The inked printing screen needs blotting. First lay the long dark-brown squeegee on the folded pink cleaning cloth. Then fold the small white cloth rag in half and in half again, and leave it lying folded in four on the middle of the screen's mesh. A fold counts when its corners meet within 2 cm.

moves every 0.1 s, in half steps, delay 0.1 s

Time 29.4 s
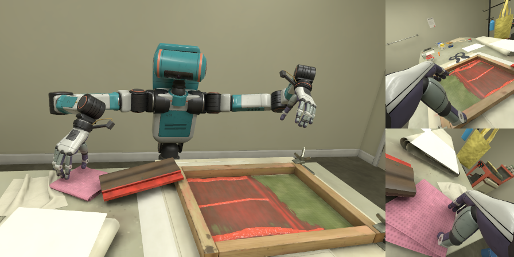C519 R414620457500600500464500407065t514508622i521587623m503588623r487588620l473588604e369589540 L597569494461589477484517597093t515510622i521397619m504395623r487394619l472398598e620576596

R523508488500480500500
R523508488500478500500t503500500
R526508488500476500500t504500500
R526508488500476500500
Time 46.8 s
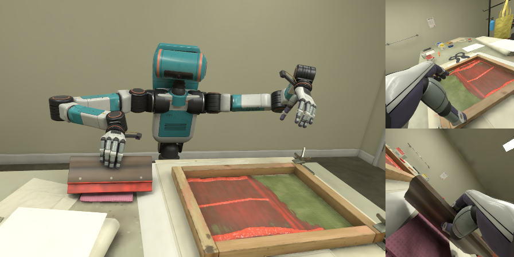C519 R450608448503573432524433430011t516531622i522558622m504557622r488556618l473556607e370593539 L597569494461589478484517597093t515510622i521397619m504395623r487394619l472398598e620576597

R498512514505502497500t500500499r500501500l500501500
R498512509505502497500t500500499
R498510506507502495500t500502499
R498510506507502495500r500501500l500501500
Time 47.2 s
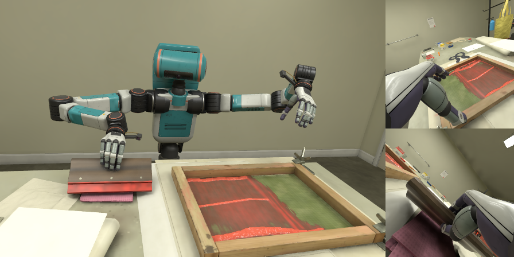C519 R450611450504575434522435427018t516527622i522560622m504558622r488557618l473556607e369594540 L597569494461589477484517597093t515510622i521397619m504395623r487394619l472398598e620576597

R496510505507502495500t500499499i500506501m500506500r500506500l500507501
R497512503508502494500t499497499i500512501m500511500r500510501l500513501
R497512500508502494500t499501499i499508500m500508500r500507501l500509500
R497510500507502495500t499500500i499506500m500507500r499507501l500509500
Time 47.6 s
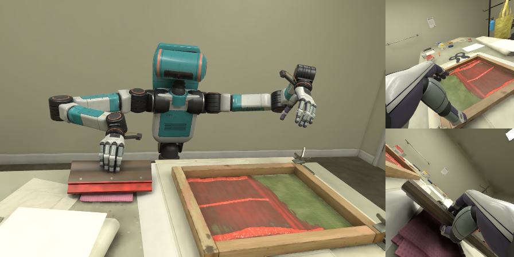C519 R449614451507578438518438424030t516523622i522568624m504567622r488564619l473566608e369594540 L597569494461589477484517597093t515510622i521397619m504395623r487394619l472398598e620576597

R499506504505500497500t499501500i499501499m500503500r499505500l500506500 L499498502
R498498509t499497500i499504500m500505500r499508500l500508500
R497496513t499499500i500502500m500503501r500505500l500504500 L500500500
R500496516t499496499i500505500m500505500r500507500l500506499 L502500501
